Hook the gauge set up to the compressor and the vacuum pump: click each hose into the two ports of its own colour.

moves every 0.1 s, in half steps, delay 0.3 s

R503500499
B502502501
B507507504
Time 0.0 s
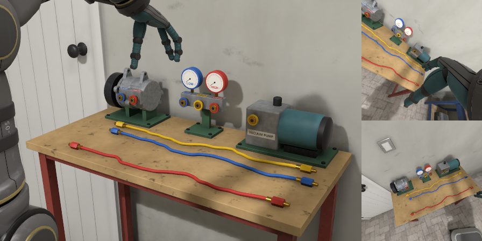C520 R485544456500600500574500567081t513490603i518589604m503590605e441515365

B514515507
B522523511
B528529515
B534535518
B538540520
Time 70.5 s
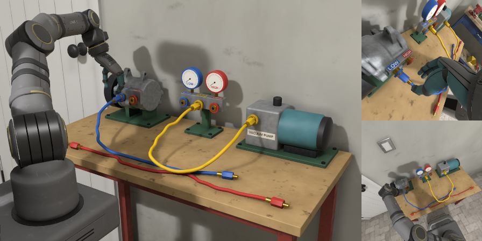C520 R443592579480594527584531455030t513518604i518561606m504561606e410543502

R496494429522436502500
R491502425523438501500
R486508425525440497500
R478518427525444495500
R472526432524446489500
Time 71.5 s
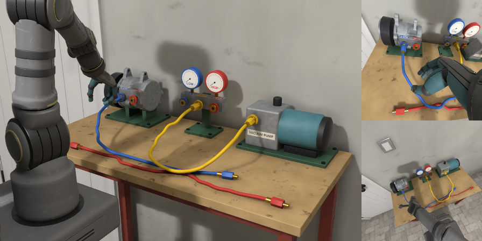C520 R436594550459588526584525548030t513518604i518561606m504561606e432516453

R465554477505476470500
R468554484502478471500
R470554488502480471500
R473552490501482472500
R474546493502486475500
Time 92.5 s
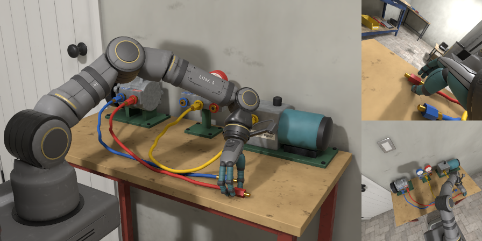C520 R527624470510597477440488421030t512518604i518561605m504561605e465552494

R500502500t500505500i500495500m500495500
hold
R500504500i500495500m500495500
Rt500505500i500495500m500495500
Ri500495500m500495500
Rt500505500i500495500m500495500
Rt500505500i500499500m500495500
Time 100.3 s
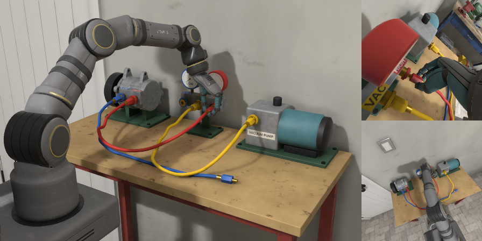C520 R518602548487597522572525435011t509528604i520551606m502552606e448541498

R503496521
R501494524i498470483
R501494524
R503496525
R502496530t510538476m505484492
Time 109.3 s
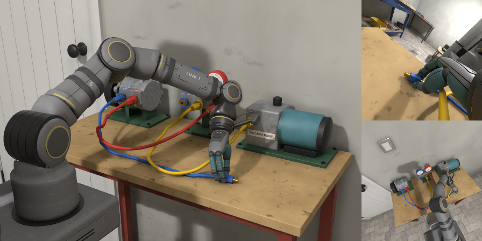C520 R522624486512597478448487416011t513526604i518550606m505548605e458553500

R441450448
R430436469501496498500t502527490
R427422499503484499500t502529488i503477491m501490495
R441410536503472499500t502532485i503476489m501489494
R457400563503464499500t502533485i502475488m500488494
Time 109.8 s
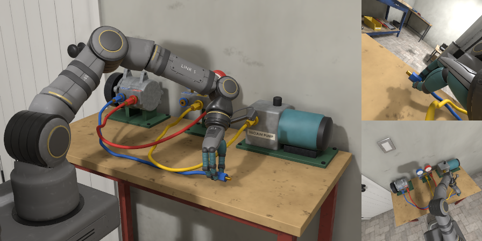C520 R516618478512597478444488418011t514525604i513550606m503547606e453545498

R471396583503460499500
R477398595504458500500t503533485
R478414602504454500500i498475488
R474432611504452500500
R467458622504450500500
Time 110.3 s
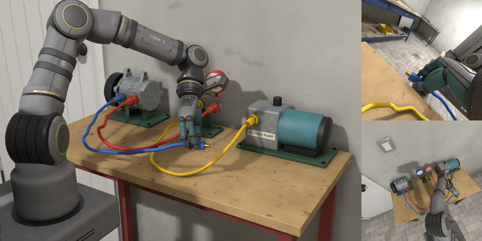C520 R504598486517597483462491408010t513525605i518550606m502547606e436529490

R462478630506450502500
R459492635506448502500
R459498638506448502500
R459500638505446503500
R461504634505446503500
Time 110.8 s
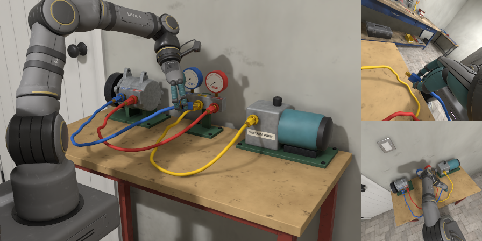C520 R498584511521598494498494400010t513525605i518549606m500547606e429527488

R471514624503448502500
R483526608504448500500
R501546588504450500500
R514560571503450502500
R523568553502454501500
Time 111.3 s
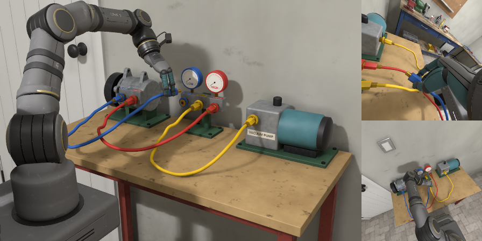C520 R489585542520598505538497407011t513525605i518549606m500547606e426533496

R525564539502460501500
R519550526502470501500
R516532515502480501500
R510516506
Rt502528489i498480491m504490495
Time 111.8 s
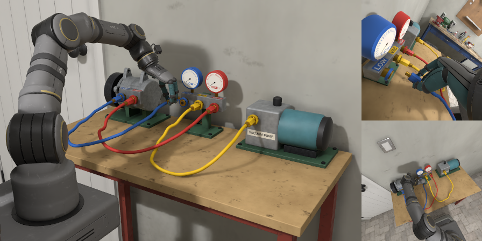C520 R491599559515598514570499429011t513525605i518549606m500547606e426539501

Rt502526490i498481492
hold
hold
hold
hold
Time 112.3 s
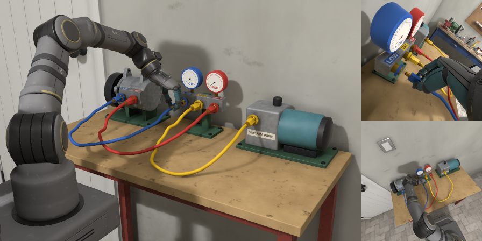C520 R492602560514598515575500433011t513525605i519549606m503548606e427539502

R503500499501502506500
R504500500502504511500
R509502501506506520500
R512502500507508526500
R514500504507506526500
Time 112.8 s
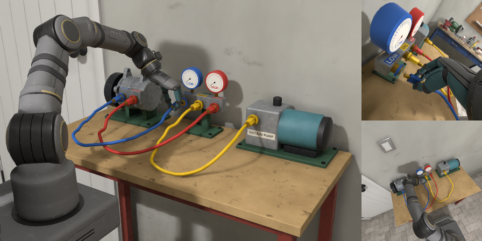C520 R492602560513598515574501433011t512524605i523547606m505548607e428540502

R513500506506506520500
R512500508505504515500
R509500508504504512500
R508498510503504514500
R508498510504504517500t505528489
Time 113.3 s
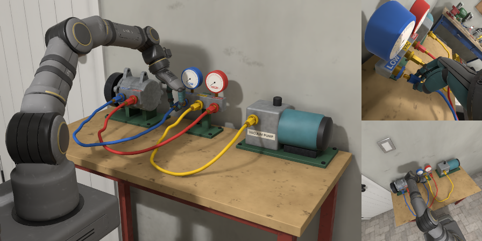C520 R494602561498598519570515430011t511524605i523546606m505548607e434541502

R508498510505504515500t506531488i494482492m499487494
R505498510504502512500t507533486i493480491m499485493
Rt509534485i494479489m500484492
R501500506502500504500i497477488
Rt510532485
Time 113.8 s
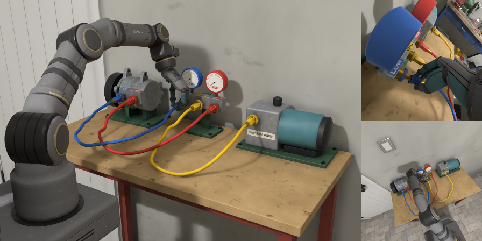C520 R495602562488597522565524428010t508525604i521547606m504550607e439545504

R501498506
hold
R500498507t511535482i496473485m498480489
R501496513t513540476i496470482m499478487
R501496517t514541475i496469481m499477487
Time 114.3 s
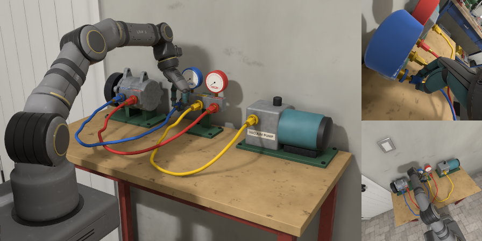C520 R495602563485596523564527428009t506527604i519548606m506551608e441545504

R501496520
R502496523
R504494527t515540475m503478487
R505494529
R503492533
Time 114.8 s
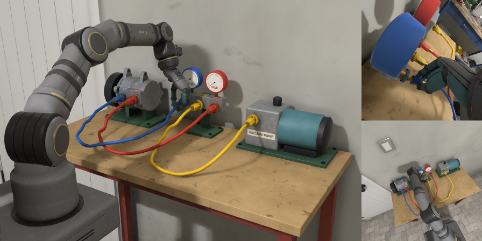C520 R495602563485596522563527427008t503529603i518548606m502552608e442548505

R502492534t517535479
hold
hold
R502502501m503471486
R502502485500500500500i497478486m502474487
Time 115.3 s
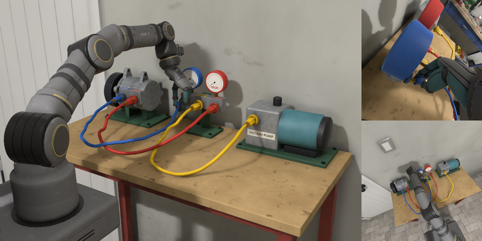C520 R496602566485596522563526427002t496539598i519548606m500560609e445553507

R500502478
R500502478t525520490i499491494m500483490
R500502481
R501502487i500498500
hold
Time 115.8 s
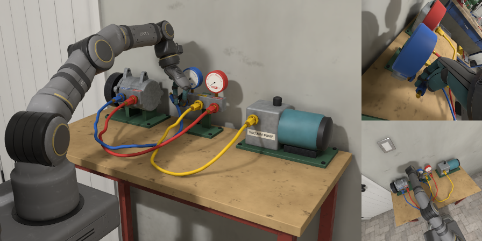C520 R496602567485596523564527428000t491548592i515522594m504543605e444551506

Rt518512493m500489494
Rt518513492i499494495m500489494
hold
Rt517508498i500499499m500493496
Rt517505500i500503502m500494497
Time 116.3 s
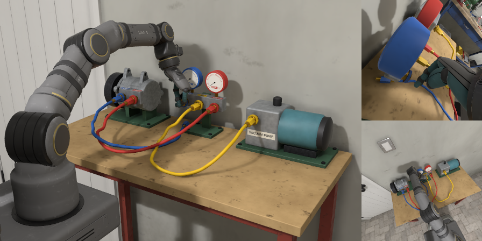C520 R496602565485596523564527428000t498555591i516523596m505538602e442547505

Rt517504501i501505503m500495497
Rt516497505i501509506m500498499
Rt518507498i500501501m501496497
Rt517502501i500502501m501499497
Rt512497503i500502501m501501498
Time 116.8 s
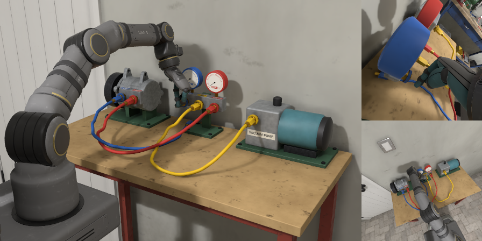C520 R496602565485596523564527428000t496552593i516524596m504538603e442547505

Rt509489507i501510505m500504500
Rt508475510i502522507m499516502
Rt506464511i501526505m501522503
Rt505464509i501524502m501522502
Rt508476505i500516501m500514501
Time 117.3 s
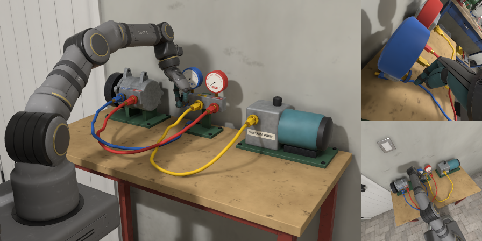C520 R496602565485596523564527428000t500552594i516533601m506540602e442547505

Rt506490501m499505500
Rt505497500m498501500
Rt503500500m498499500
hold
Rt501501500m499499500
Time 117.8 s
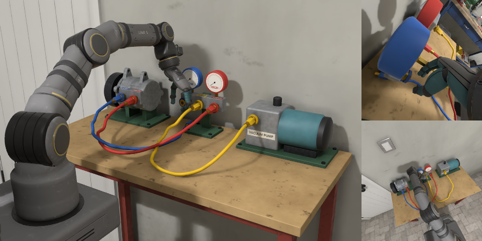C520 R496602565485596523564527428033t509516604i518560605m506563605e442547505

R501496498
R499492497m500499500
R497482493
R495474490t501501500m499499500
R493462486
R491454485
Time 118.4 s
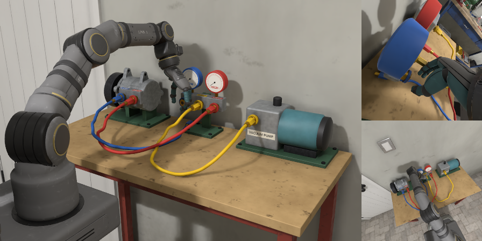C520 R496601564485596523564527428032t512517604i517561606m504562605e442547504

R489452484t500501500
R490458486
R495470490
R497482493
R500492496
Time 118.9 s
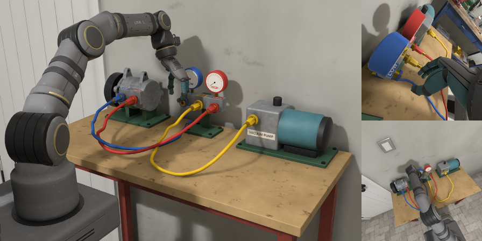C520 R494593561485596523564527428031t513517604i517561606m503561605e440542502

hold
R501498498
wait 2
R505498489498506499500
R511496476496512500500
R522492450494524498500
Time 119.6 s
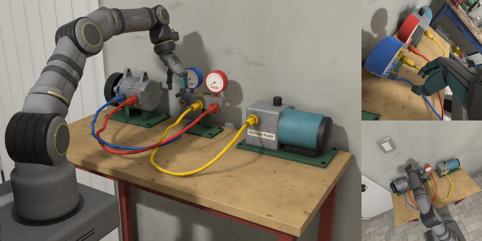C520 R493590560485596523564527428031t513518604i517561606m503561605e439540500

R535490427489536498500
R544490402486546496500
R549492386482554495500
R550494378480556494500
R549496375481556493500
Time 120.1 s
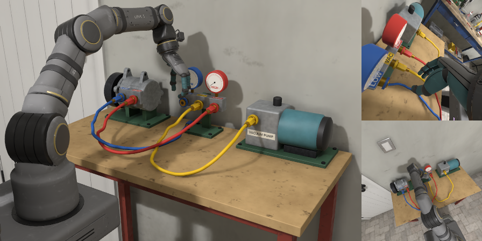C520 R497589553489597521554524419031t513518604i517561606m503561605e440539499

R549498375481556493500
R546502375479556492500
R545506374479554492500
R544508376479552489500
R541512377479552489500
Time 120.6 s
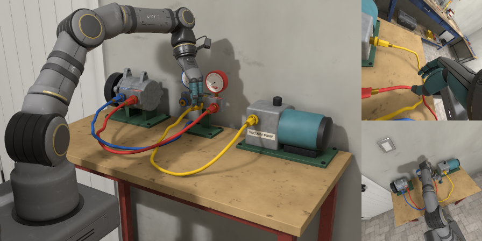C520 R508588527500599510517510402031t513518604i517561606m503561605e443535495

R539514380481550488500
R536518385481548488500
R533518393483544489500
R525518409485536490500
R520516425488530492500
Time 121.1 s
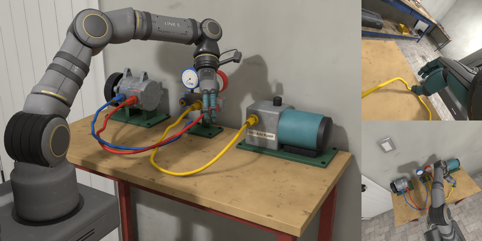C520 R519590496510599491473494404031t513518604i517561606m503561605e449536492

R513512446493520493500
R509508468495512497500
R504504486497506498500
hold
R501500498
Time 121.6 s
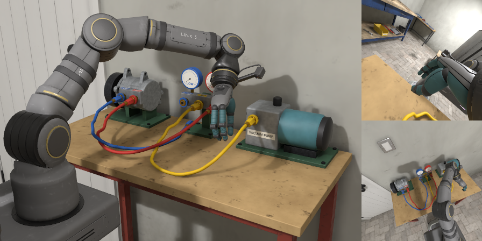C520 R523593479512597480450488414031t513518604i517561606m503561605e454539492

hold
hold
R495500511502494501500
R487500525503486502500
R470500550505470503500
R456500576507456504500
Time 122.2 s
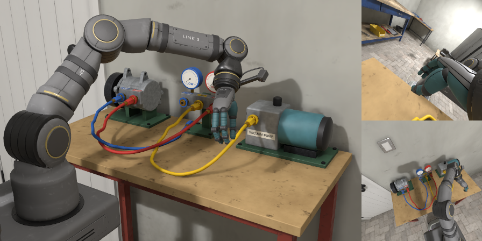C520 R524594477512597478448488415031t513518604i517561606m503561605e454539492

R441502600507442507500
R432506613507432507500
R426508619508428505500
R422510621510426504500
R420510622509426501500
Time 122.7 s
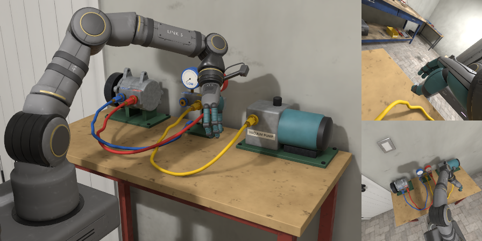C520 R517594489514598485470490405031t513518604i517561606m503561605e445534492

R420512622509426501500
R418514621508428498500
R419516619508430498500
R420518615507432497500
R422522607504436498500
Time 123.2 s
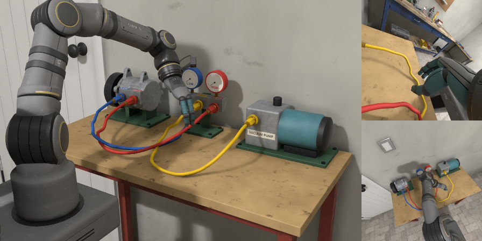C520 R500597516516599500526496404031t513518604i517561606m503561605e430527488

R435528594504446498500
R453536577504456498500
R479548555503470499500
R502558534503482499500
R519562519
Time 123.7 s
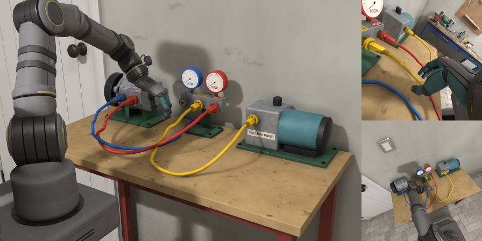C520 R481602543515598513572498431031t513518604i517561606m503561605e421527489

R525558509
R521544504
R516528501
R509514501
hold
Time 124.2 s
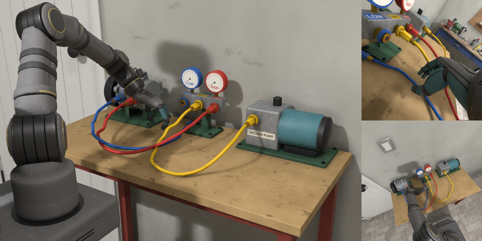C520 R481613550514598515579498439031t513518604i517561606m503561605e421532494

hold
hold
R506502499
R510506499500498500500
R519512500
R527518503
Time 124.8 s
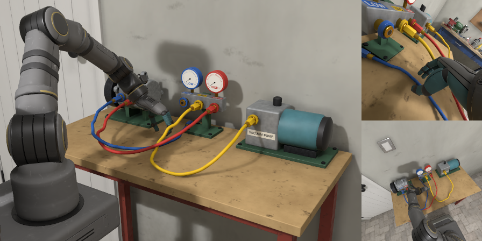C520 R483617550514598516579499439031t513518604i517561606m503561605e422534497

R532524506
R532526509
R529524511
R524520511
R518514509
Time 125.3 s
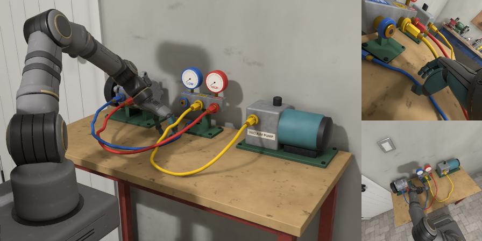C520 R488621551514598516580498440031t513518604i517561606m503561605e424537500

R513510506
hold
hold
Rm501500501
hold
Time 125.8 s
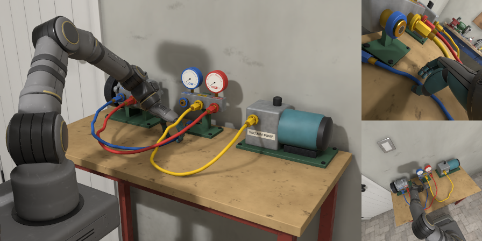C520 R492625553514598516580498440031t513518604i517561606m503561605e426540502

hold
R502500501t500504500i500494499m500496500
Ri500494500m500495500
Rt500504500i500494500
Rt500504500i500495500m500495500
Rt500504500i500494500m500495500
Rt500504500i500494500m500495500
